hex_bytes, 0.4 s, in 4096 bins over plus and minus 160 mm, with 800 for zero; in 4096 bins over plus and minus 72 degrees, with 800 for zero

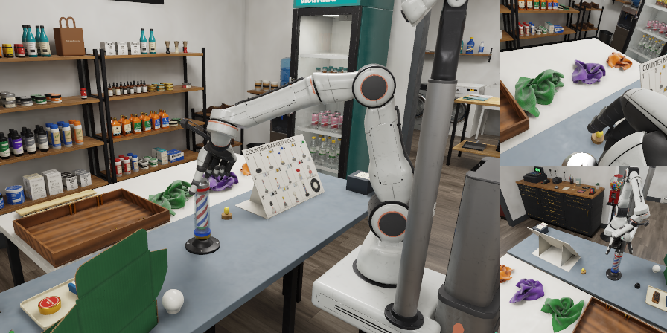R -160 469 1243, -37 93 5, 19 2 98, 100, tips 21 -15 175, 22 149 176, 9 62 106, -14 57 94, -30 56 84. Base. Camera 714, 0 32 95, 100 -1 0

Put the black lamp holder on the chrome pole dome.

98E6B07BC8227B979B6C48018D08077FF778814800800800800800800800800800800800800
